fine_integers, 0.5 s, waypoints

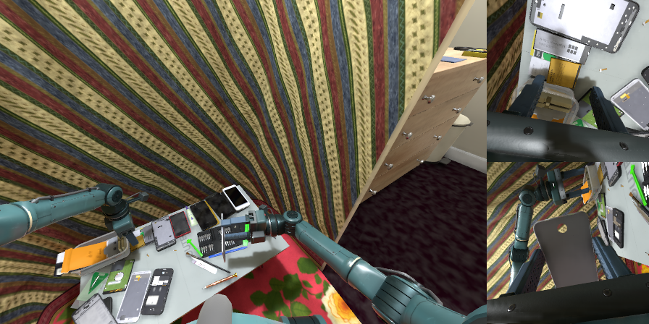R 457 2 424, 1 100 -5, 0 -5 -100, 68. L 544 342 331, 0 0 -100, -89 -46 0, 64. Base. Camera 115 -10 954, 79 -9 -61, -12 -99 0
45745,221,42422,-16185,128,-78,6774,54363,34160,33125,-26802,16321,-45,6353,0,0,0

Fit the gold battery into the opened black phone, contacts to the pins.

45742,339,42626,-15807,74,-105,6519,54777,34995,27602,-26686,16560,3,6353,-5,-3,1
